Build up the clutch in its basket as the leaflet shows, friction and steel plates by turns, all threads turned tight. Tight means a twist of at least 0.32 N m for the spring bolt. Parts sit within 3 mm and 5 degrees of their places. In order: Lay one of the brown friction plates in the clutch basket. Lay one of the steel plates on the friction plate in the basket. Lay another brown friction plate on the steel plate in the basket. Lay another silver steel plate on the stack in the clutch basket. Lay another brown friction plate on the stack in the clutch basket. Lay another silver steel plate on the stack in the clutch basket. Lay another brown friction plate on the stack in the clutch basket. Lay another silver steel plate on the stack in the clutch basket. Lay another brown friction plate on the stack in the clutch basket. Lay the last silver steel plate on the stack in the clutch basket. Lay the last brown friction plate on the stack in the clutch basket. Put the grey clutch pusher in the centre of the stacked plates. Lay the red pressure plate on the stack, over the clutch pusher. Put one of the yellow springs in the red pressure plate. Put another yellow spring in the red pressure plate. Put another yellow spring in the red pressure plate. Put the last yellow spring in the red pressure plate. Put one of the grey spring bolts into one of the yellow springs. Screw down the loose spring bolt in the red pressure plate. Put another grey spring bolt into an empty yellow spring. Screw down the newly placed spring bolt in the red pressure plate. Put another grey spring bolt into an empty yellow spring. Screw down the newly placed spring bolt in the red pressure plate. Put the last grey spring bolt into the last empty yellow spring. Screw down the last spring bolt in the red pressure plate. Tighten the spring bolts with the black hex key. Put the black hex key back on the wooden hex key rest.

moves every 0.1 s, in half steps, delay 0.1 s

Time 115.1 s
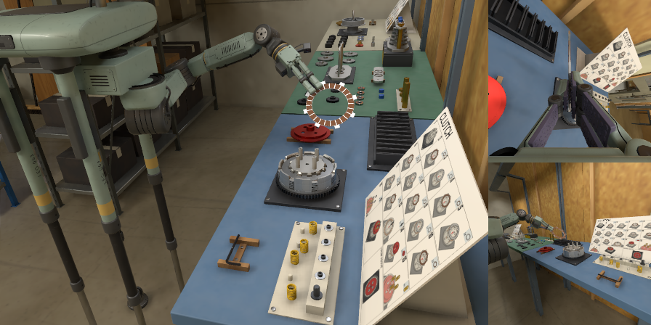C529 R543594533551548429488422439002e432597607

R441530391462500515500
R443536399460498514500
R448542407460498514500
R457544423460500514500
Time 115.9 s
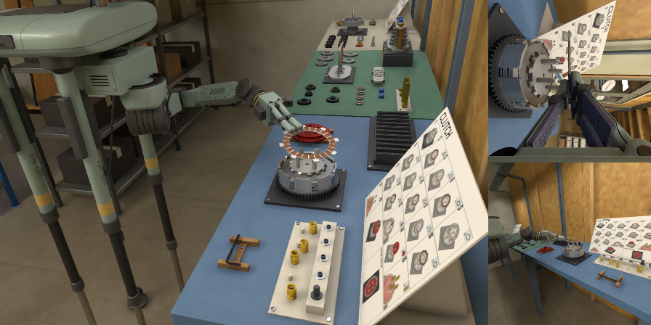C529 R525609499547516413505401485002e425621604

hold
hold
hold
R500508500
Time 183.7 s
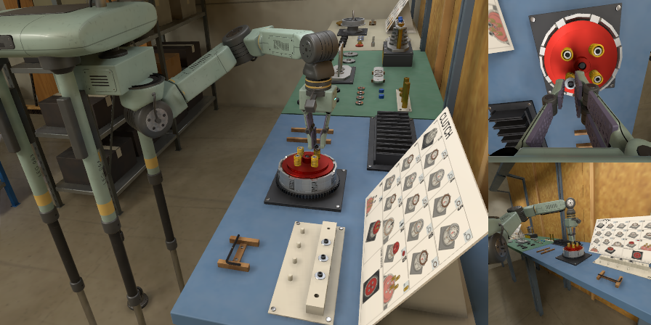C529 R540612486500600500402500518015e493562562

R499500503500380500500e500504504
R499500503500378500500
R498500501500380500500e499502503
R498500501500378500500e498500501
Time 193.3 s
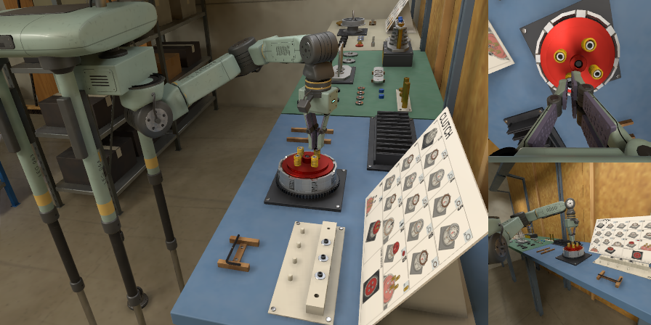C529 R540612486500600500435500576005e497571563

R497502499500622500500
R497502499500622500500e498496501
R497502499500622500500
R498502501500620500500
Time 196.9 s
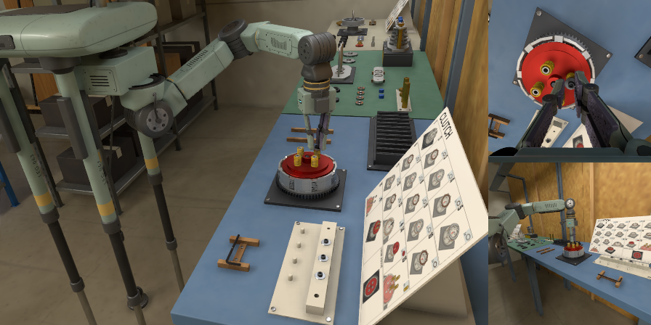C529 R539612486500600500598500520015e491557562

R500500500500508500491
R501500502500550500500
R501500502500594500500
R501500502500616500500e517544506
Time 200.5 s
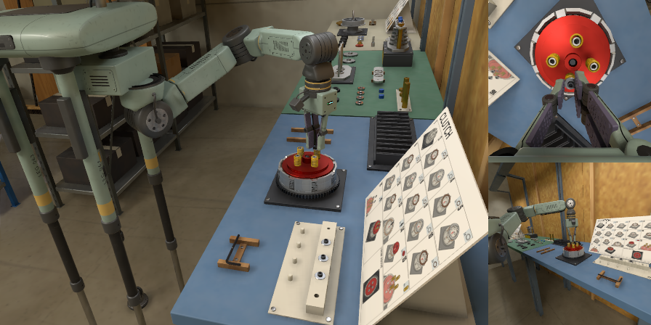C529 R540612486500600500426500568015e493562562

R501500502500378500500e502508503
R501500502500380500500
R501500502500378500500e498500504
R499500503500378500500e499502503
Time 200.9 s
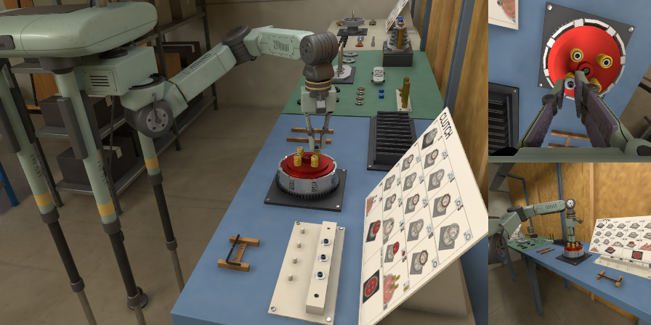C529 R540612486500600500401500486015e493561562

R498502501500378500500e502510503
R498500501500378500500e498498501
R498498501500380500500e503506501
R498500501500378500500
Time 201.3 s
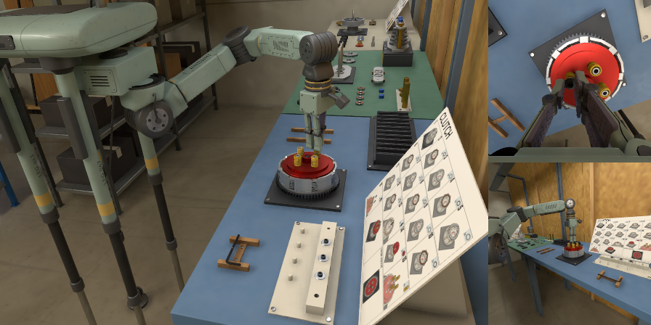C529 R540612487500600500449500414015e493562563

R498502501500380500500e499502503
R498500501500380500500e498498501
R499500498500378500500e503508501
R499500498500378500500e501498497
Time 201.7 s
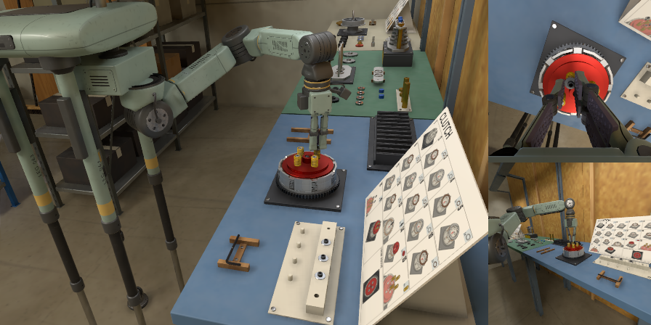C529 R540612487500600500533500406015e493562563

R499500498500378500500e503506501
R498500501500380500500e500498500
R499502498500380500500e496490498
R499502498500378500500e499494498
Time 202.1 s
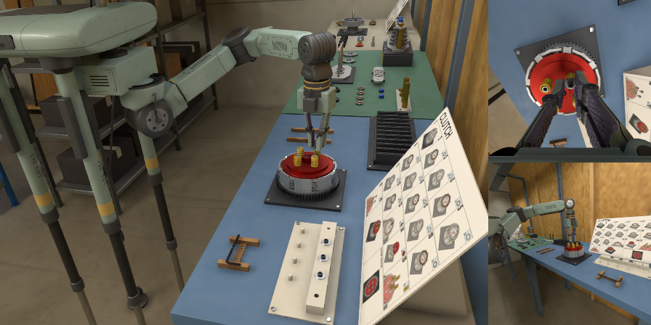C529 R539612487500600500594500466015e492561563

R501502497500386500500
R502500499500428500500
R500500500500472500500
hold
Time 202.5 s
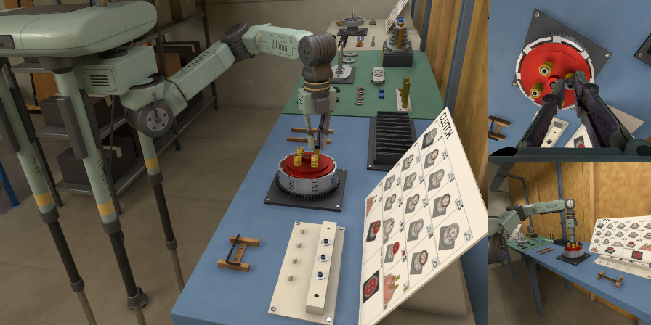C529 R539613486500600500598500520015e492559562

hold
R500500500500548500491
R500500500500598500500e515538505
R501500502500618500500
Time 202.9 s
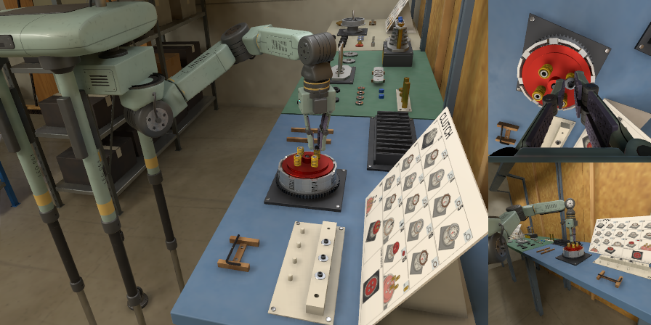C529 R539613486500600500599500485009e493563563

R501500502500620500500
R501500502500620500500
R501500502500616500500
R501500502500588500500
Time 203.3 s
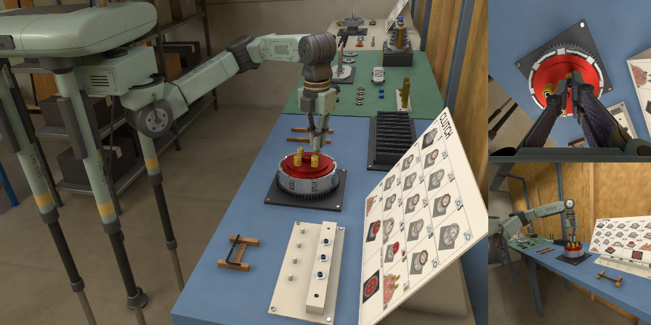C529 R540613487500600500553500415006e496570564

R500500500500560500500
R500500500500542500500e497492499
R500500500500540500500
R500500500500540500500e499494498
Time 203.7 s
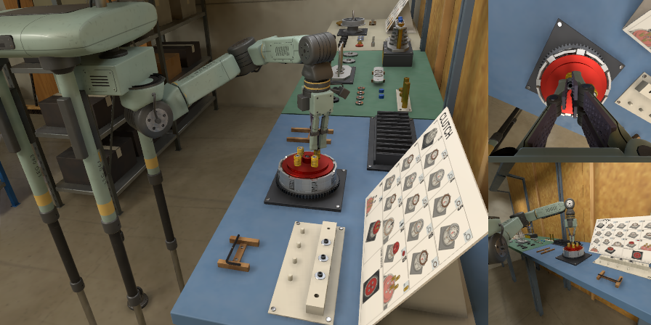C529 R540613487500600500514500401006e496570564

R501500502500544500500
R501500502500572500500
R502500499500596500500e499496498
R502500499500582500500
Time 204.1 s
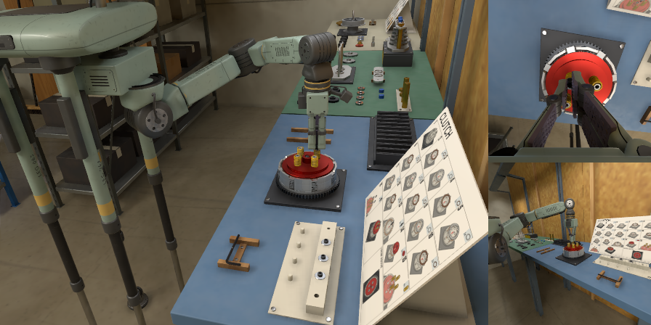C529 R540613487500600500467500406006e496571563

R500500500500558500500
R500500500500544500500
R500500500500540500500
R500500500500540500500
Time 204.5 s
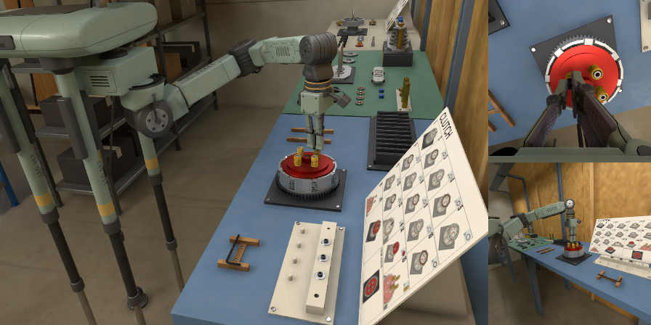C529 R540613487500600500435500424006e497572563

R502500499500546500500e497488499
R502500499500572500500e496486500
R502500499500596500500
R502500499500584500500
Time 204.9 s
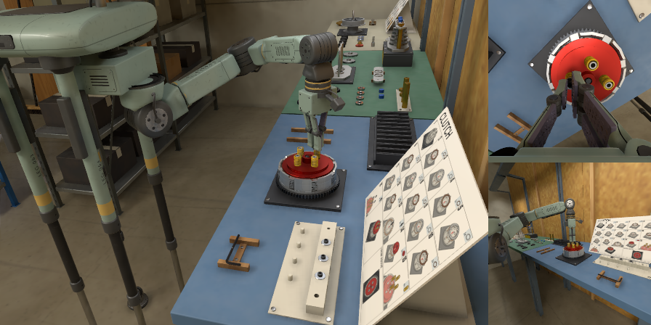C529 R540613486500600500406500465006e497572563

R500500500500558500500e502504499
R500500500500544500500e494484501
R500500500502540499500e493478500
R500500500500540500500
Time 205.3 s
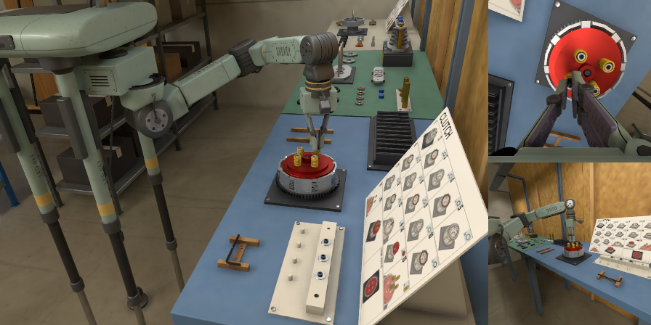C529 R540613486500600500400500502006e496570563

R500500500500544500500
R499500498500572500500
R499500498500602500500e499496498
R499500498500618500500
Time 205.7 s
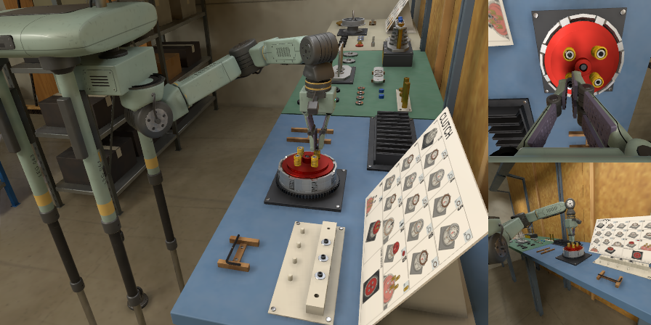C529 R540613486500600500414500552006e497571563

R499500498500620500500e498496501
R500500500500500500500e500500500
hold
hold
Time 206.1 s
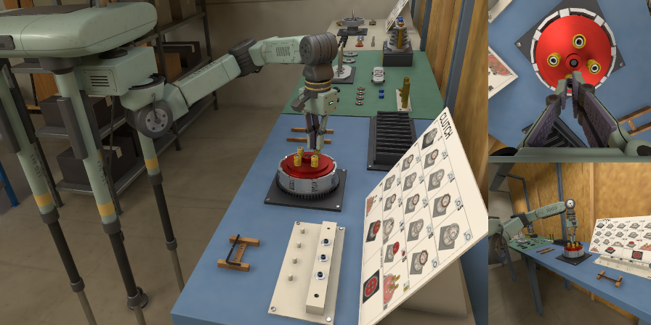C529 R540613486500600500428500569006e497572563

hold
hold
R500500500500500500512
hold
hold
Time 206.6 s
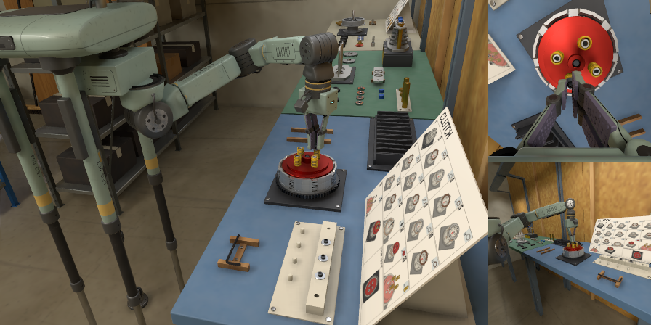C529 R540613486500600500428500569012e497572563

hold
hold
R500496500
R500490500
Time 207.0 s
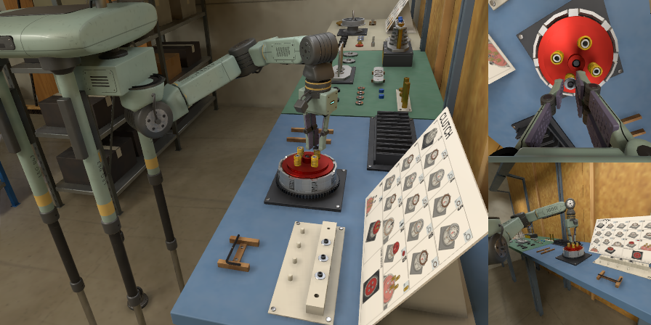C529 R540612486500600500428500569018e497571563

R500480493500494500500
R499472482500486500500
R496472461500468500500
R494480439500448500500
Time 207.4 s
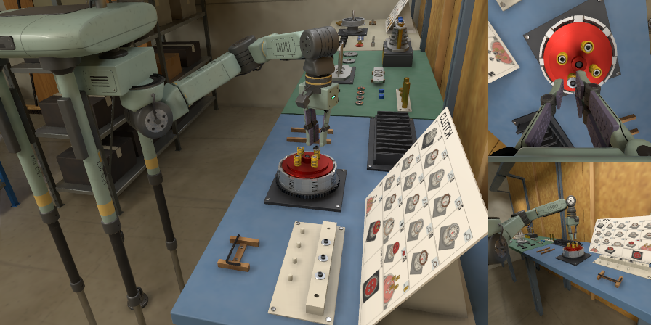C529 R540607482500600500420500560018e498568559

R492494414500428500500
R489510398500412500500
R489526390500404500500
R489534390499402498500
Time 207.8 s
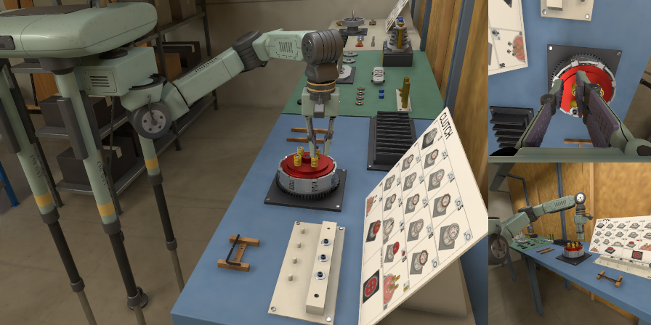C529 R538609462499600501400499504018e502562543

R488540391499402498500e521502413
R488542389499400498500e523514408
R489544390499402498500e525532407
R489546390499402498500e518530404
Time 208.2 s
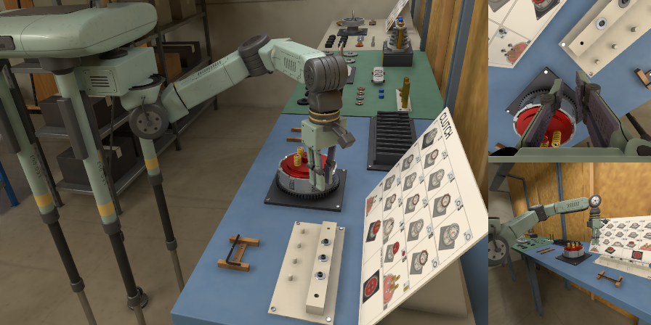C529 R536617439500600501422500437018e507564523

R490546399497412499500
R493542412499428498500
R494534434499450498500
R496526458499470498500
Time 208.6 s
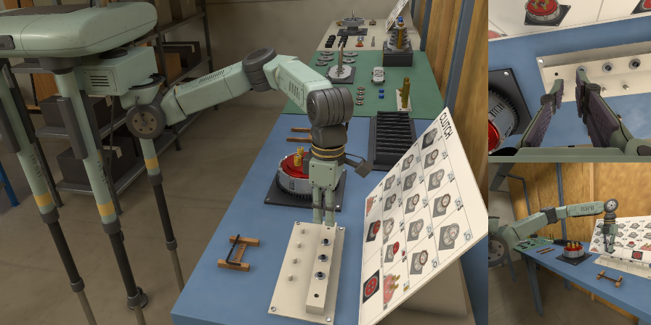C529 R534626420500600501465501406018e508568506

R500516479497486499500
hold
R499500498
hold
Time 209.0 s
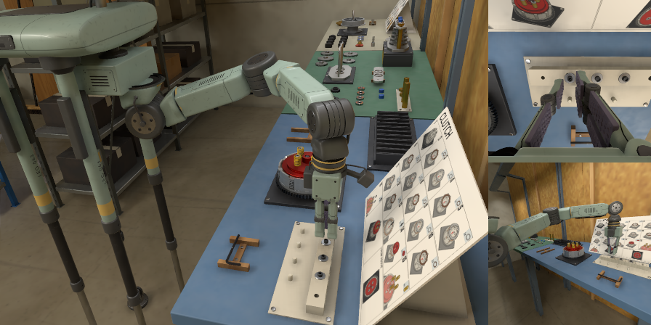C529 R534628417500600500471500404018e508569504

hold
R501506502
R501514502
R501522502
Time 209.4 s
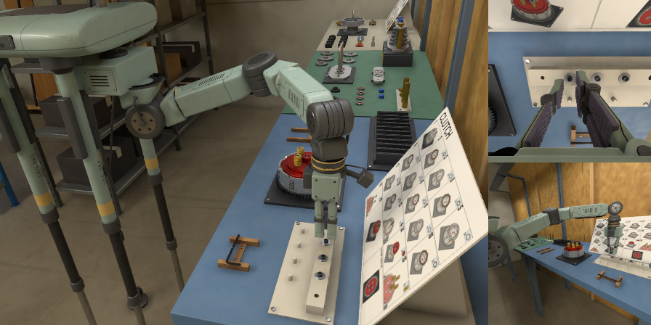C529 R534629417500600500470500404018e508570504

R500530500
R500528500
R499518503
R499506503
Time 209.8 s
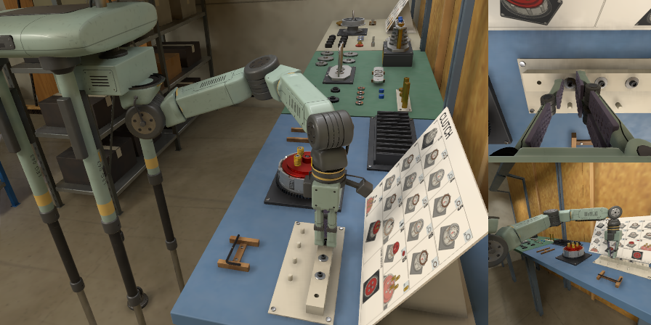C529 R534634417500600500470500404018e509572504

R500502500
R500500500500500500481
R500500500
R500500500
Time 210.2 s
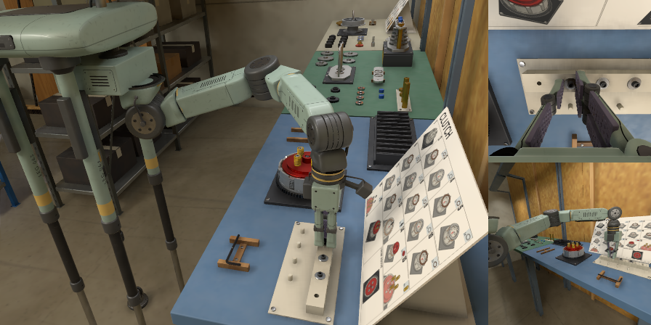C529 R534634418500600500470500404012e509572505

hold
hold
hold
hold
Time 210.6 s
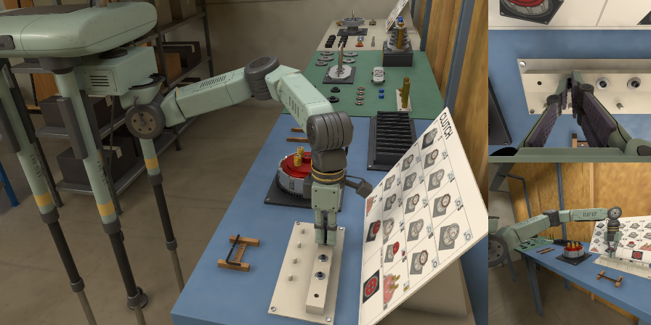C529 R534634418500600500470500404005e509572505

hold
R500496500
R500490500
R500478500
R500468500
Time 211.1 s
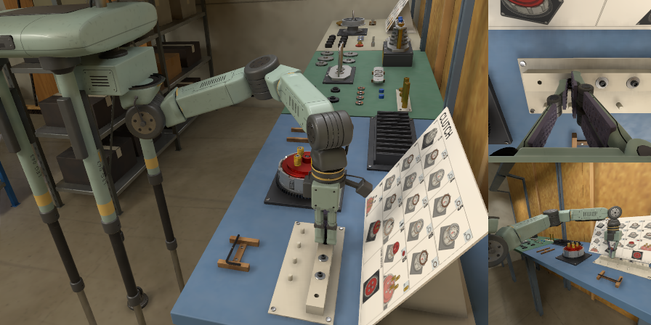C529 R534633417500600500470500404005e509571505

R500460504502496499500
R500456512500490500500
R499456533500472500500
R497458558501454502500e499482554
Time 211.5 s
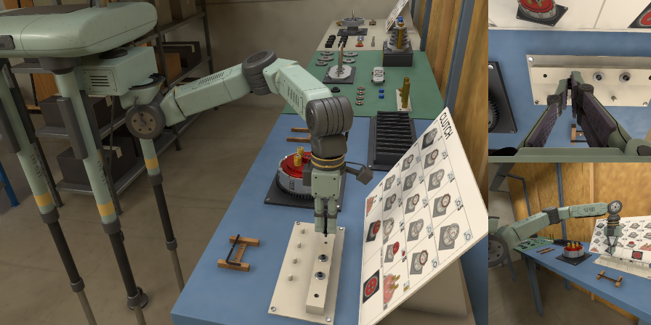C529 R534624419500600500476500403005e507566507

R494460585501434502500e499486582
R493462604501418502500e497492601
R494462617501408502500e490490610
R493464620501404502500e479484612
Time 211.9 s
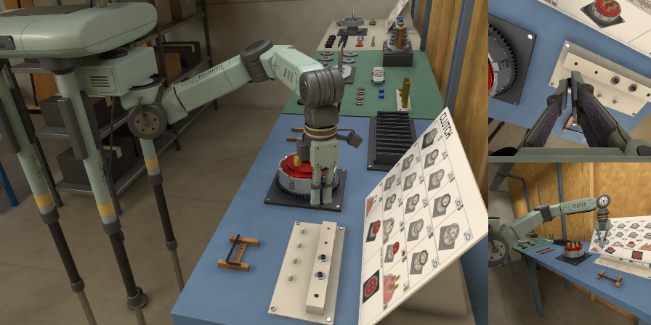C529 R533616438501600499526499404005e506563527

R494464624501402502500e474490610
R492466621501404502500e464486605
R492474621501404502500e451476603
R492480621501404502500e453494599
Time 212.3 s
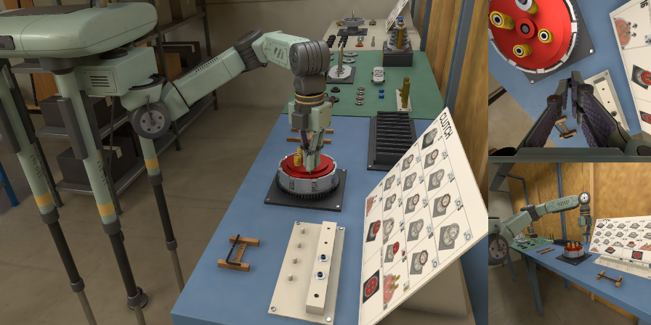C529 R531608463501600499583499444005e498559551

R494492612501412502500e456506591
R495502598501424502500e455502575
R496506569502446503500
R497504543501464502500
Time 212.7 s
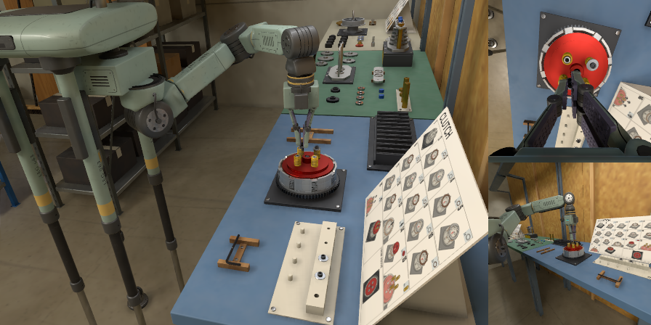C529 R529607487500600500600500503005e489559567

R499502522
R500502507500496500500
R500500500
hold
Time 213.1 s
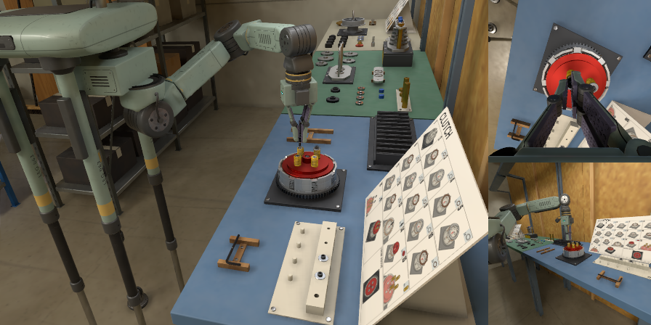C529 R529608489500600500599500511005e487559569

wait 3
R503502501
R503506501
R500510500
R500512500
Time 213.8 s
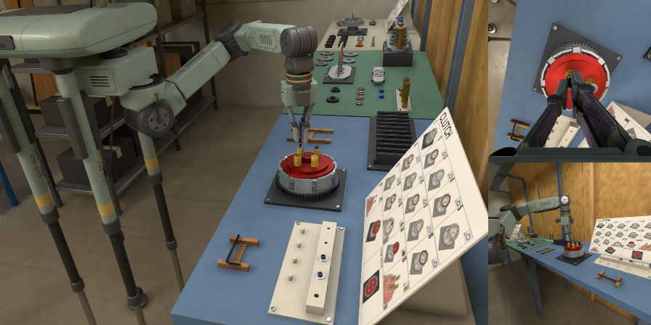C529 R529609489500600500599500511005e487559569

R500512500
R500512500
R500512500
R500508500
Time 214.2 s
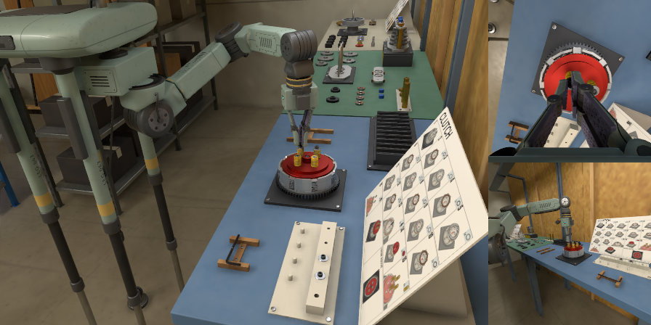C529 R529611489500600500599500511005e487560569

hold
hold
R500500500500548500500
R501500502500598500500
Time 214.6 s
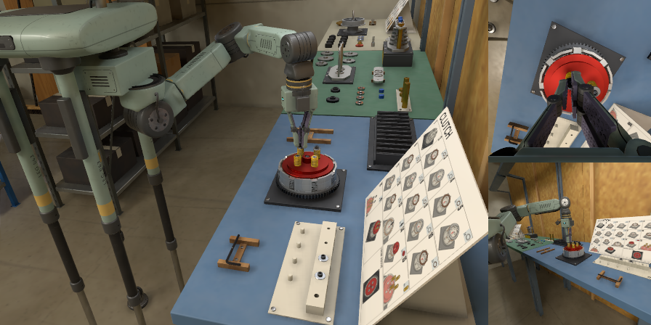C529 R529612489500600500600500498005e488562569

R501500502500620500500
R501500502500620500500e520548502
R501500502500620500500e513532502
R501500502500620500500e504512500
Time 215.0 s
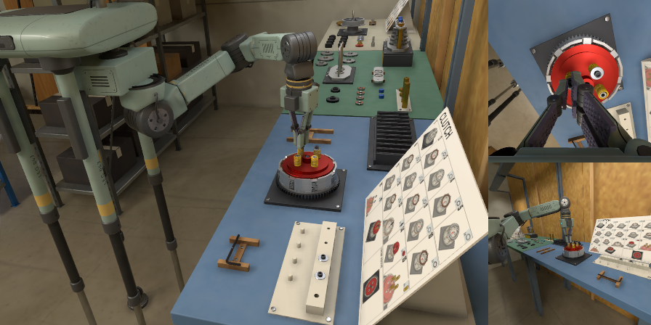C529 R529612490500600500563500422005e491570570

R501500502500622500500e500500500
R503500501500622500500e500498500
R503500501500622500500
R503500501500620500500e500500500
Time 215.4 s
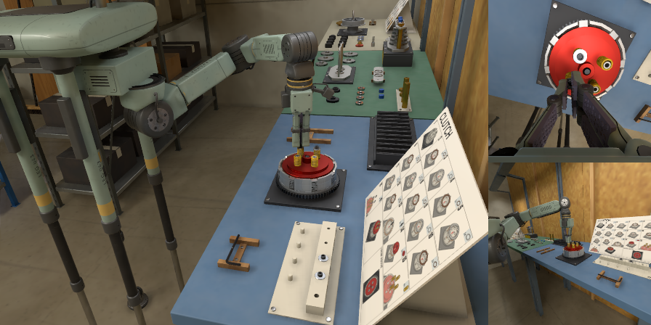C529 R530612490500600500468500405004e492571570

R502500499500620500500e499496498
R502500499500620500500e497492499
R502500499500620500500
R502500499500618500500e500498500
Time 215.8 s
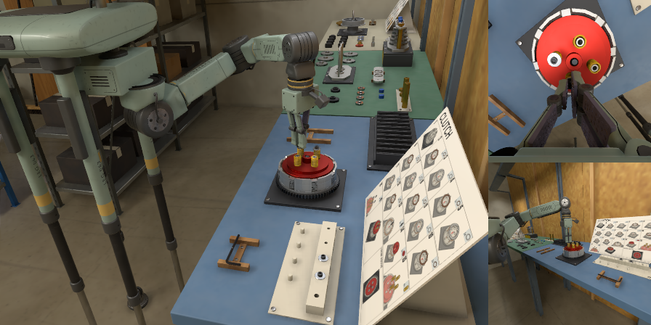C529 R530612490500600500411500454004e492571569

R502500499500620500500e500500500
R500500500500620500500e496490500
R499500498500620500500e500500500
R499500498500622500500e500498500
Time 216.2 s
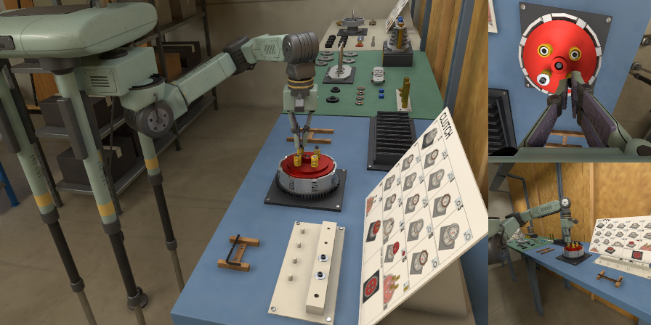C529 R530612489500600500408500538004e492570569

R499500498500622500500e502504499
R499500498500624500500e498496501
R500500500500622500500e500500500
R498500501500622500500e501504502
